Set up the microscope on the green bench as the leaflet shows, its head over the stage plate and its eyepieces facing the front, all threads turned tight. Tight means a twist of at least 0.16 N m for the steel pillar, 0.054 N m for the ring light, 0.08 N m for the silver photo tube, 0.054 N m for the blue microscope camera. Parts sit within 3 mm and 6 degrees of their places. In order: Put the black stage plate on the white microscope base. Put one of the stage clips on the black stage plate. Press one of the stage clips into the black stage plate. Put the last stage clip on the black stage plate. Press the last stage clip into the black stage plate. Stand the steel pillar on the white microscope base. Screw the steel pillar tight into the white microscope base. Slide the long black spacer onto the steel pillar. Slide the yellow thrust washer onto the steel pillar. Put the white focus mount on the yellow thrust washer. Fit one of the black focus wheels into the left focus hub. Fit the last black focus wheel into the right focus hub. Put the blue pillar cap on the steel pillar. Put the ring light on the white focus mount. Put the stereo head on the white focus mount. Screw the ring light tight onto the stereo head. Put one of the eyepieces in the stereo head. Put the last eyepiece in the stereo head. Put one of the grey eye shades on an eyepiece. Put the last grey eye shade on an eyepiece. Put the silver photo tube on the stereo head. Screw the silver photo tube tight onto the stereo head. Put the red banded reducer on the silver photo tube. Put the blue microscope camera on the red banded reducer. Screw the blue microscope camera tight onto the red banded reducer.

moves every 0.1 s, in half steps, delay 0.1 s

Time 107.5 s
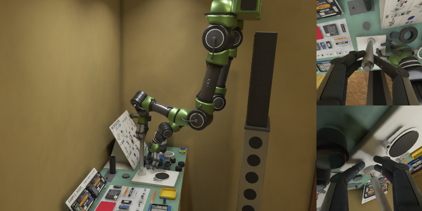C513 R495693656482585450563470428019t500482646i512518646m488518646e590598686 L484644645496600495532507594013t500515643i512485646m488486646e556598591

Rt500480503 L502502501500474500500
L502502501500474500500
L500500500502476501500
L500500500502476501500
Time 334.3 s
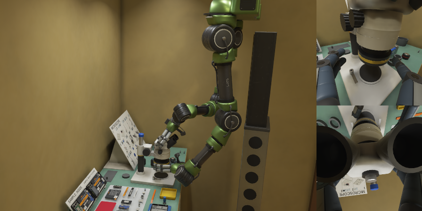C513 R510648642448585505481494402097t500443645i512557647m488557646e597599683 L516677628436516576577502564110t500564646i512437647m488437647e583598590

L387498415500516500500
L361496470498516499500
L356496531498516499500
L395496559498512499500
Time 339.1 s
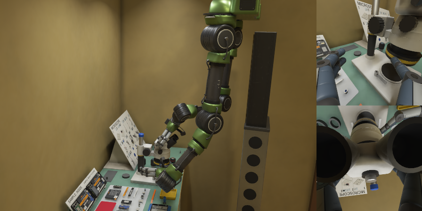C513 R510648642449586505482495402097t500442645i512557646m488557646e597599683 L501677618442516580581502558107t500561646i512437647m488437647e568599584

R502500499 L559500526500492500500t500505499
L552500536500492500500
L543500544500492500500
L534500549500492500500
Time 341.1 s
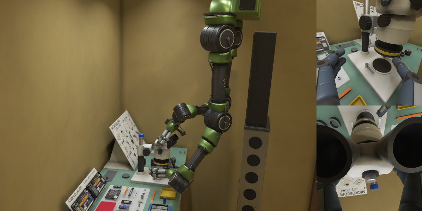C513 R510648642448586505481494402097t500443645i512557646m488557646e597599683 L511677617440516578579501561110t500564646i512437647m488437647e576599588

hold
L486500498
L439498487500506500500
L391496487500510500500
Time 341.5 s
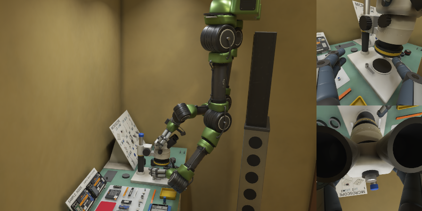C513 R510648642448585505481494402097t500443645i512557646m488557646e597599683 L506677616441516579580501560110t500564646i512437647m488437647e573599587

L361496520499516502500
L374496555500514500500
L429496558
L488498534
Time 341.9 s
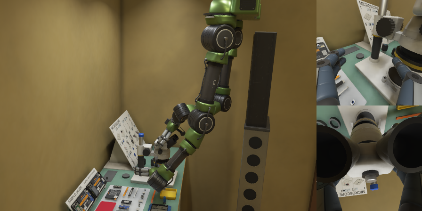C513 R510648642449586505481494402097t500443645i512557646m488557646e597599683 L487676623447516583584501554110t500564646i512437647m488437647e552597580

R504500501 L534498499498498499500
L550500477500494500500
L556498471499492502500t500501500
L559500476500492500500
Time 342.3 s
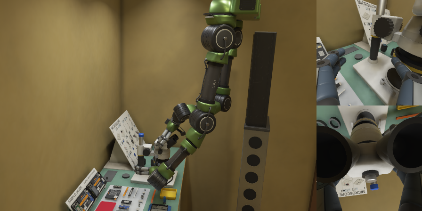C513 R510648642448586505481494402097t500443645i512557646m488557646e597599683 L493676620445516582583501556108t500562646i512437647m488437647e559599581

L564500489500492500500t500503499
L566500501500494500500t500504499
L565500513500492500500t500505499
L562500524500492500500
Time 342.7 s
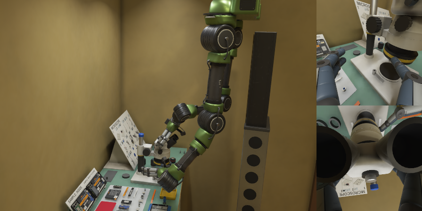C513 R510648642448586505482494402097t500442645i512557646m488557646e597599683 L504677619441517579581501559110t500564646i512437647m488437647e570599585

L555500535500492500500t500504499
L546500543502492501500
L536500548501492502500
L525500551500492500500t500499500
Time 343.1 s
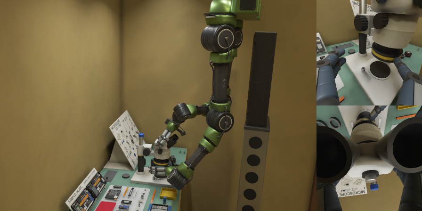C513 R510648642448586505481494402097t500442645i512557646m488557646e597599683 L511677625438516577578501562113t500567645i512437647m488437647e580599589

L513500554500492500500
L503498555500492500500
L491498552500492500500t500498501
L489498547500492500500t500497501
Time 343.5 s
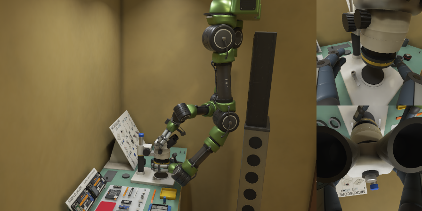C513 R510648642448586505481494402097t500443645i512557646m488557646e597599683 L512677635435516574575501566113t500567645i512437647m488437647e586598586

L498500537
L514500517t500496501
L530500475499504502500
L539500438499508502500t500499500
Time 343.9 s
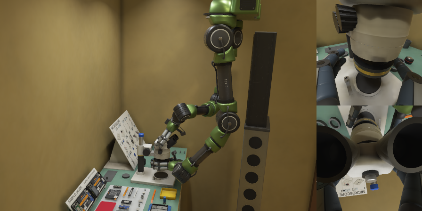C513 R510648642448586505481494402097t500443645i512557646m488557646e597599683 L513677637434516573574501567109t500564646i512437647m488437647e587597584

L520498408499512502500t500501500
L485498387500512500500t500501500
L434498389501514498500
L390498412501514498500
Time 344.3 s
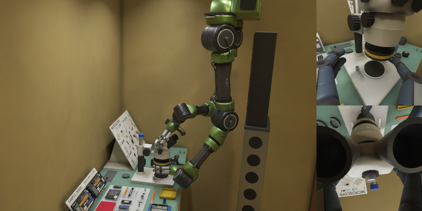C513 R510648642448586505482494402097t500443645i512557646m488557646e597599683 L510677619439516578579502561110t500564646i512437647m488437647e579599589

L363496462500516500500
L355496525500516500500
L390496557498514499500
L447496553
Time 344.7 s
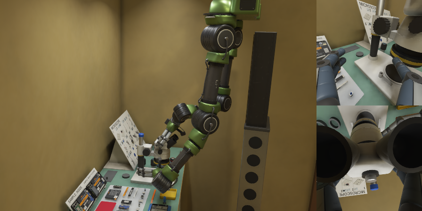C513 R510648642449586505481494402097t500442645i512557646m488557646e597599683 L488676621446516583584501554110t500564646i512437647m488437647e554598580

L504498522498502499500
L538498490500496500500
L552498473500494500500
L558500473500492500500
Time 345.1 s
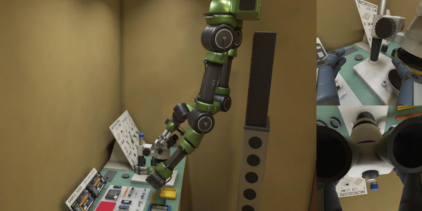C513 R510648642448586505482494402097t500443645i512557646m488557646e597599683 L491676621446517582584501555108t500562646i512437647m488437647e558599581

L562500481502492501500t500502499
L565500492502492501500t500503499
L565500504500492500500t500504499
L564500517500492500500t500505499
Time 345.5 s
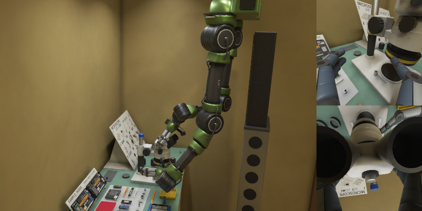C513 R510648642448586505482495402097t500442645i512557646m488557646e597599683 L501677618442516580581501558107t500561646i512437647m488437647e568599584

L559500527500492500500t500505499
L552500536500492500500t500504499
L543500544499492502500t500501500
L534500549499492502500
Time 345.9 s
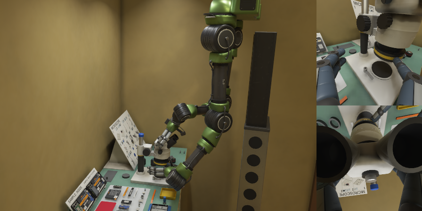C513 R510648642448586505481494402097t500443645i512557646m488557646e597599683 L511677624438516577578502562112t500566645i512437647m488437647e579599588

L522500554502492501500
L511498555502492501500t500499500
L504498545500492500500t500498500
L500498527t500497501
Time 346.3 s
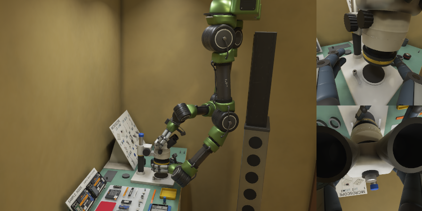C513 R510648642448586505481494402097t500443645i512557646m488557646e597599683 L512677633435516574576502565112t500567645i512437647m488437647e585598587

L501498511500498500500t500497501
Lt500496501
L500500500
hold
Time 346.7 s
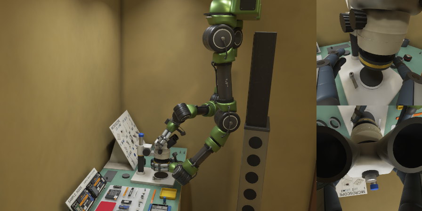C513 R510648642448586505481494402097t500443645i512557646m488557646e597599683 L513677634435516574575501566111t500565645i512437647m488437647e586598586

hold
L494498515500496500500t500496501
L486498527500494500500
L486498527
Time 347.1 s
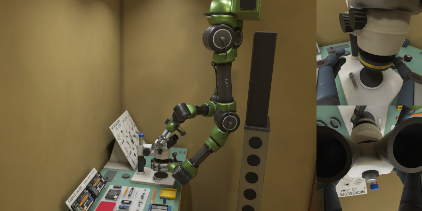C513 R510648642448586505481494402097t500443645i512557646m488557646e597599683 L512677635434516573575501567111t500566645i512437647m488437647e586598585

L491498516
Lt500495501
hold
Lt500495501
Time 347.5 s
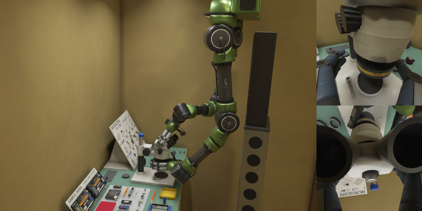C513 R510648642448586505481494402097t500443645i512557646m488557646e597599683 L510677637433516573574501567111t500565645i512437647m488437647e586598584

hold
L505500504t500495501
Ri500466498m500462498 L512500510
L523500494500502500500
L534500462500506500500
L538500428499508502500t500501500
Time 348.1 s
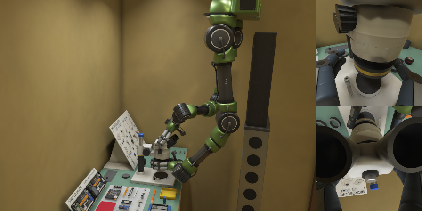C513 R510648642448586505481494402097t500443645i512557646m488557646e597599683 L512677637434516573574501567107t500561646i512437647m488437647e587597585

L511498403500510500500t500503500
L473498386500512500500
L418498395500514500500
L379498421500516500500t500501500
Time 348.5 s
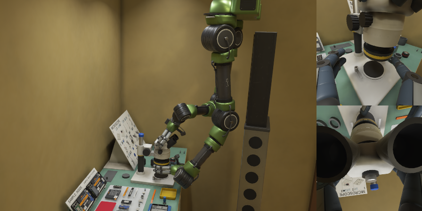C513 R510648642448585505481494402097t500443645i512557646m488557646e597599683 L513677622438516577578502563109t500563646i512437647m488437647e577599589

L357496483500518500500
L359496540498518499500
L407496562
L466496546
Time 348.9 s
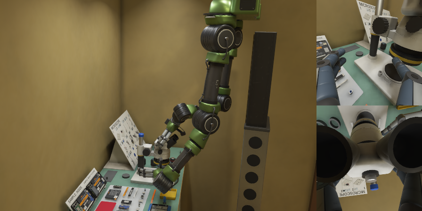C513 R510648642449586505481494402097t500443645i512557646m488557646e597599683 L488676621447516583584502554110t500564646i512437647m488437647e553598580

L519498512500498500500
L544498484500494500500
L554500472500492500500
L558500473500494500500t500502499
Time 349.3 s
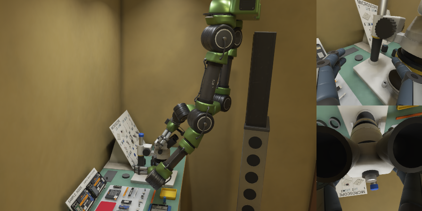C513 R510648642448586505481494402097t500443645i512557646m488557646e597599683 L491676621445516582583502555108t500562646i512437647m488437647e559599581

L563500485500494500500
L566500496500494500500t500504498
L568500509502492501500t500506498
L567500520502492501500t500508498
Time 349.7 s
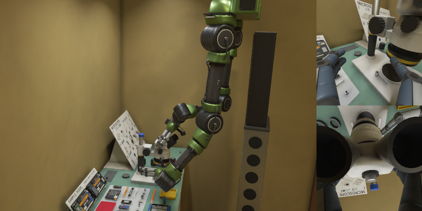C513 R510648642449586505482494402097t500443645i512557646m488557646e597599683 L500677618442516580581502558105t500559646i512437647m488437647e569599584

L560500530500492500500t500508498
L553500540500492500500t500510498
L540500547500492500500t500504500
L531500551500492500500t500500501
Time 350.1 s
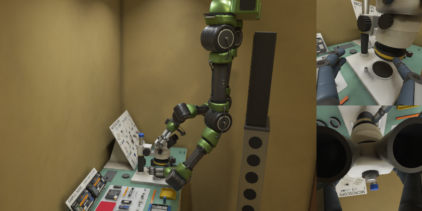C513 R510648642448586505482494402097t500443645i512557646m488557646e597599683 L510677623439516577579502562113t500567644i512437647m488437647e580599589

L520500554500492500500t500497501
L507498554500492500500
L495498553502492501500t500497501
L485498550502492501500
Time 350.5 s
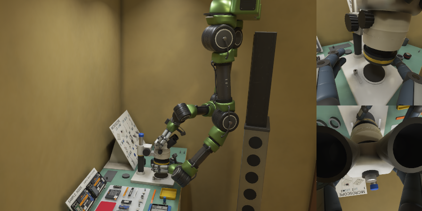C513 R510648642448586505482494402097t500443645i512557646m488557646e597599683 L512677632436517575576502565112t500566645i512437647m488437647e586598587

L487500538502502499500t500497501
L493502525504512495500
L500502515507524492500t500496500
L505504510508530488500t500498500
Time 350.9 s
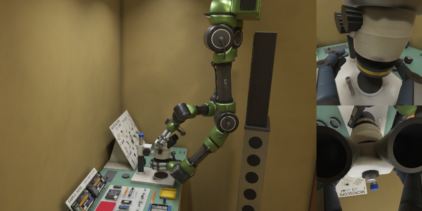C513 R510648642448586505482494402097t500443645i512557646m488557646e597599683 L511677638439516578578498562109t500563646i512437647m488437647e582598585

L507504510508530488500t500501500
L508504509505528489500
L507502506504520493500
L503500503
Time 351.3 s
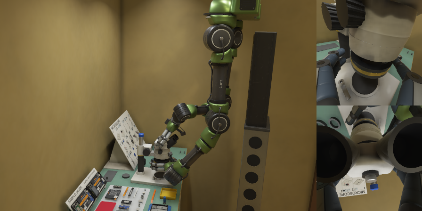C513 R510648642448586505481494402097t500443645i512557646m488557646e597599683 L512678640452516586586491550110t500564646i512437647m488437647e572599584

hold
hold
Lt500498500i500501500m500502500
Lt500490500i500510500m500511500
Lt500489500i500511500m500512500
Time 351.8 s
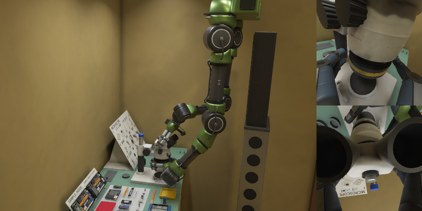C513 R510648642448586505481494402097t500443645i512557646m488557646e597599683 L512678640455516588588490547105t500561646i512439647m488440647e570599584

Lt500489500i500510500m500512500
Lt500489500i500511500m500512500
Lt500494500i500511500m500505500
Lt500502500i500504500m500505500
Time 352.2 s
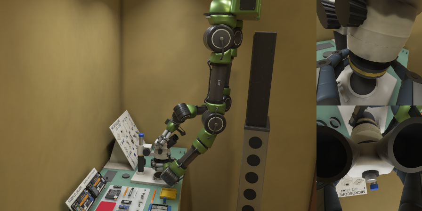C513 R510648642448586505481494402097t500443645i512557646m488557646e597599683 L512678640455516588588490547083t500553646i512451647m488455647e570599584

Lt500498500i500501500m500501500
Lt500490500i500505500m500506500
Lt500483500i500510500m500510500
Lt500482499i500512499m500511499
Lt500482499i500515499m500510499
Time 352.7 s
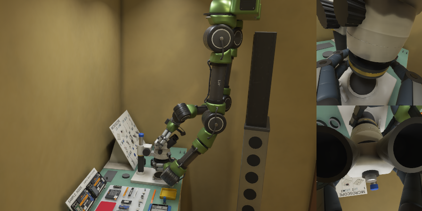C513 R510648642448586505481494402097t500443645i512557646m488557646e597599683 L512678640455516588588490547075t500549646i512450647m488465646e571599584

Li500516499
L500498500500496500500i500518500
L500500500500490500500t500483499i500518499m500502500
L502500501500484500500m500501500
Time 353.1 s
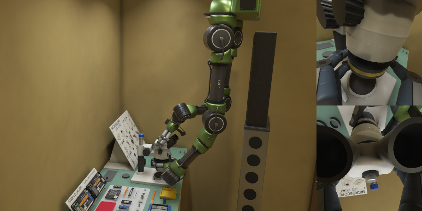C513 R510648642448586505481494402097t500443645i512557646m488557646e597599683 L512678640453516587587490549073t500548645i512450647m488467646e572599584

L502500501500482500500
L502498501500486500500
hold
hold
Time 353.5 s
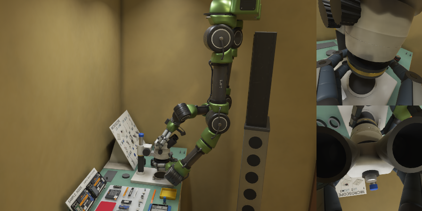C513 R510648642448586504483494402097t500443645i512557646m488557646e597599683 L513678640448516584584490554072t500547645i512449647m488467646e575599584

hold
R502506501500504500500t500528499i500479500m500476500 L502498501
Rt500505501i500496501m500496501 L504498501
Rt500499500i500501500m500501500
Rt500498500i500502500m500502500
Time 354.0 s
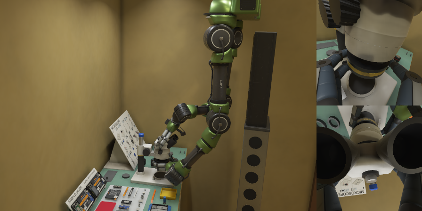C513 R510649642448585504483494402100t500441645i512559646m488559646e597599683 L513678641448516584584490554072t500547645i512448647m488467646e576599584

Rt500497500i500503500m500503500 Lt500486500i500521499m500502500
R502496501t500493500i500506500m500505500 L502498501
R506482500498498501500t500493501i500507501m500506501
R515466500496496505500t500496501i500503500m500503501 L502498501499498502500
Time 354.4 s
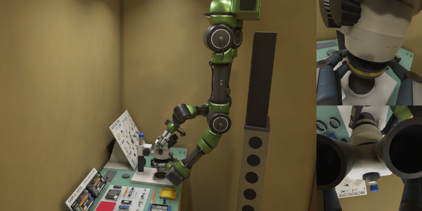C513 R510649642448586505482494402110t500436645i512563646m488563646e597599683 L513678641447516583583489555072t500547645i512448647m488468646e576599584

R523448500496492507500
R527438500495492509500i500498500m500498500
R525440501496492507500m500499500
R521452500496494505500
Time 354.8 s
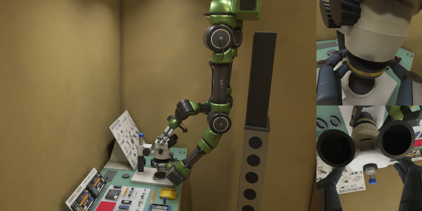C513 R514639642445583500487491401114t500434645i512565647m488565646e601599687 L513678641446516583583490555072t500547645i512448647m488468646e576599584

R513470500
R506484500499498502500
hold
hold
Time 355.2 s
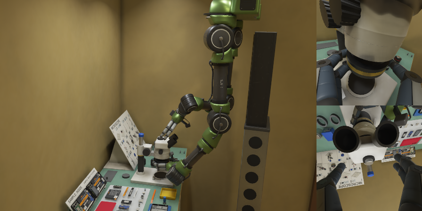C513 R515635642444583498489490401114t500434645i512565647m488565646e603599688 L513678641446516583583490555072t500547645i512448647m488468646e576599584

hold
R505496520498494499500t500508500i500492500m500491500
R504490543495486494500t500512500i500488500m500488500
R504488578494476492500t500512500i500488500m500488500
R500490606493468488500t500512500i500488500m500488500
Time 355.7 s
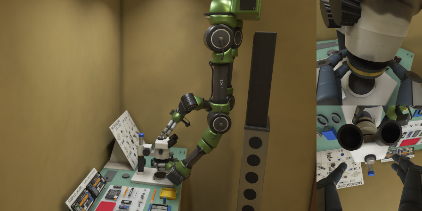C513 R516635645445584494493489401096t500443646i512556647m488556646e607599692 L513678641446516583583490555072t500547646i512448647m488468646e576599584

R492504629494460486500t500512500i500488500m500488500
R483520637497454482500t500512500i500488500m500488500
R471548627503452484500t500512500i500488500m500488500
R462574610508454486500t500512500i500488500m500488500
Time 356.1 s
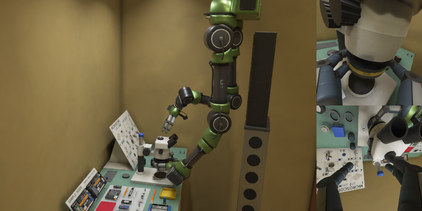C513 R513637669459588478519484403065t500458646i512541647m488540646e619598695 L513678641446516583583490555072t500547646i512448647m488468646e576599584

R452604578514458487500t500505500i500496500m500496500
R451622548520462487500t500517496i500487498m500487498
R452634515524466490500t500505499i500497499m500497499
R456638493526468491500t500517496i500486498m500486498
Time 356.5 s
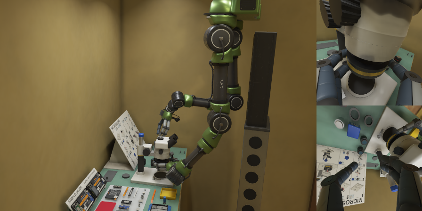C513 R507653679470593477538489408043t500471644i512531646m488531646e613599691 L513678641446516583583490555072t500547646i512448647m488468646e576599584

R466632475523472492500t500494502i500503501m500503501
R475618470520478495500
R486592475513486498500i500506501
R496566484
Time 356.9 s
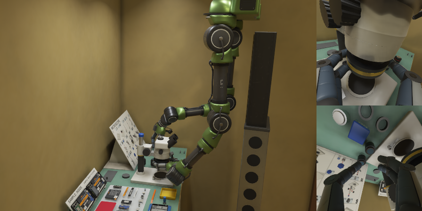C513 R501675676477596485551499414044t500469645i512530646m488530646e603599689 L513678641446516583583490555072t500547646i512448647m488468646e577599584

R500538494t500499500
R502516499502498501500
hold
hold
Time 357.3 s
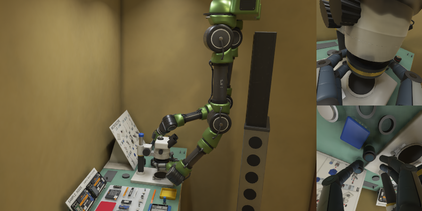C513 R500682675478597487553501415048t500467646i512532646m488532646e601599688 L513678641446516583583490555072t500547646i512448647m488468646e576599584

hold
R502514499
R502528499500502500500
R502540499
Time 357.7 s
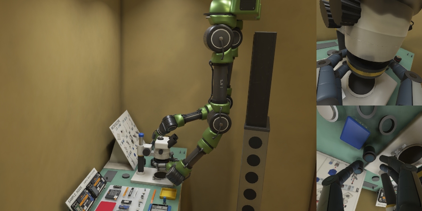C513 R500685675478597487553501415048t500467646i512532646m488532646e600599688 L513678641446516583583490555072t500547646i512448647m488468646e576599584

R501540498
R501538498
R502534501
R504522501
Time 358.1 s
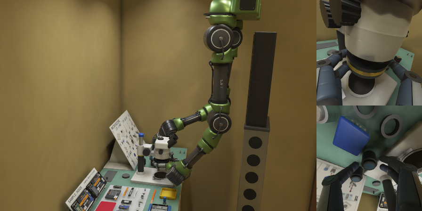C513 R500691675478597487553501415048t500467646i512532646m488532646e597599687 L513678641446516583583490555072t500547646i512448647m488468646e576599584

hold
R502502499
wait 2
R500498500
hold
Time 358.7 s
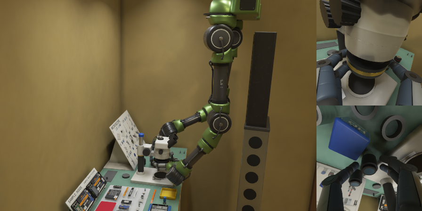C513 R500692675478597487553501415048t500467646i512532646m488532646e596599687 L513678641446516583583490555072t500547646i512448647m488468646e576599584

hold
R500498500
hold
R500498500
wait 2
Rt500505500i500495500m500495500
hold
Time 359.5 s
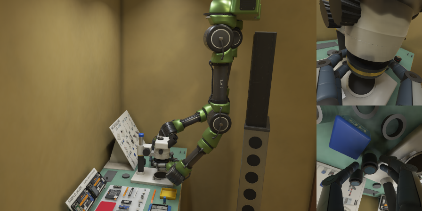C513 R500692675478597487553501415046t500468646i512531646m488531646e596599687 L513678641446516583583490555072t500547646i512448647m488468646e576599584

Rt500505500
Rt500505500i500495500m500495500
Rt500505500i500495500m500495500
Rt500505500
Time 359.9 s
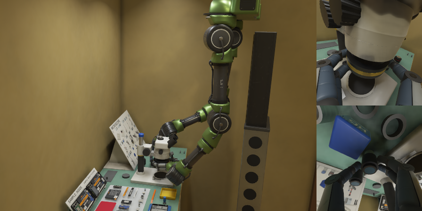C513 R500692675478597487553501415033t500474646i512525647m488524646e596599687 L513678641446516583583490555072t500547646i512448647m488468646e576599584

Rt500501500i500501500m500496500
Ri500501500m500495500
Rt500509497i500494498m500495498
Rt500517494i500487497m500490497
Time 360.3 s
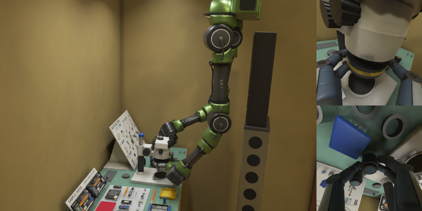C513 R500692675478597487553501415032t500475646i512525646m488523647e596599687 L513678641446516583583490555072t500547646i512448647m488468646e576599584

Rt500514495i500490497m500492497
Rt500514495i500489497m500490497
Ri500488497m500489497
Rt500514496
